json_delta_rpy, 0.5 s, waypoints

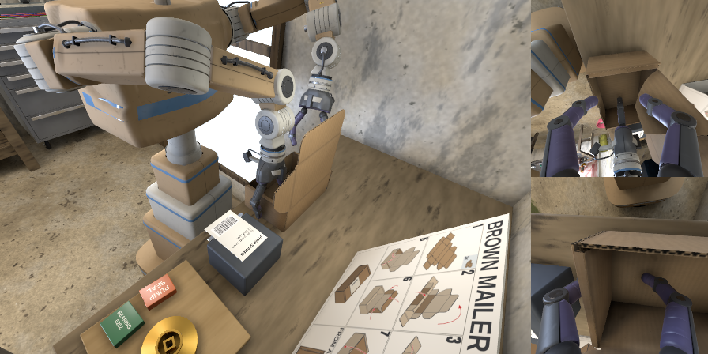R 422 -102 863, 9 -13 -99, 15 98 -12, 62, tips 0 -38 146, 0 40 146. L 434 72 974, 10 -36 -93, 97 -17 17, 61, tips 0 38 145, 0 -40 147. Base. Camera 622 -508 1357, -36 67 -65, 85 52 7

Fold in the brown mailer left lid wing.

{"right": {"position": {"x": -1.6, "y": -0.9, "z": -6.4}, "rotation": {"roll": -0.8, "pitch": 0.0, "yaw": 0.2}, "grip": 0.65, "thumb": {"thumb_x": 0.0, "thumb_y": 0.1, "thumb_z": 0.0}, "index": {"index_x": 0.0, "index_y": 19.5, "index_z": 1.1}}, "left": {"position": {"x": 8.6, "y": 61.7, "z": 7.7}, "rotation": {"roll": 0.1, "pitch": 0.1, "yaw": 0.6}, "grip": 0.38, "thumb": {"thumb_x": 0.0, "thumb_y": -8.0, "thumb_z": -0.3}, "index": {"index_x": 0.0, "index_y": 10.5, "index_z": -1.0}}, "base": {"forward": 0.0, "left": 0.1, "turn_left": 0.0}}
